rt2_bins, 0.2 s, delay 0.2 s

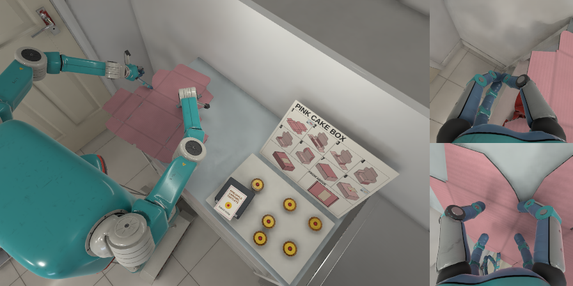R 629 -1 880, 35 32 -88, -83 55 -13, 70, tips 0 -41 123, 41 0 123, 0 42 123, -42 0 123. L 650 315 870, 66 0 -75, 69 -40 60, 1, tips 0 7 123, 9 0 124, 0 -8 123, -98 0 107. Base. Camera 115 -464 1886, 36 22 -91, 53 -85 0

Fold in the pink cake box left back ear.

0 128 128 128 128 128 128 114 128 128 128 128 128 128 128 128 128 128 128 128 128 128 128 128 128 128 254 128 128 128 128 128 128 128 128 128 128 128 128 128 128 128
